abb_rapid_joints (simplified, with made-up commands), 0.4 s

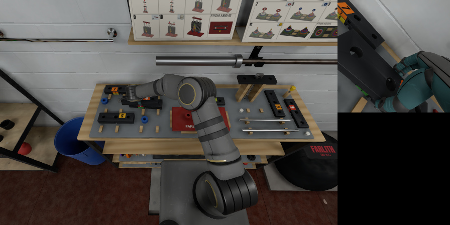R joints -15 59 36 81 91 -46 -83, 535 316 105, 1 -1 -100, 100 -1 1, 47, tips 13 9 104, 18 67 105, 4 71 105. Torso joints 588. Base. Head 0 57. Camera 12 161 786, 54 0 -84, 0 -100 0
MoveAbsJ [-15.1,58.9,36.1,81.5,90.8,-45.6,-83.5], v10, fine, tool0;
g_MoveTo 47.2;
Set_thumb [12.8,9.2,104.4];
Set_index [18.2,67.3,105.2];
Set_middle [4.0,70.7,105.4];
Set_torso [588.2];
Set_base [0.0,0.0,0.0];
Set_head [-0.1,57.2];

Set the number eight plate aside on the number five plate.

MoveAbsJ [-29.6,65.6,38.5,68.8,93.7,-55.9,-82.2], v300, fine, tool0;
g_MoveTo 32.3;
Set_thumb [16.1,52.1,90.5];
Set_index [17.3,40.4,98.3];
Set_middle [3.5,53.2,101.3];
Set_base [0.1,0.1,0.0];
Set_head [-0.2,57.1];
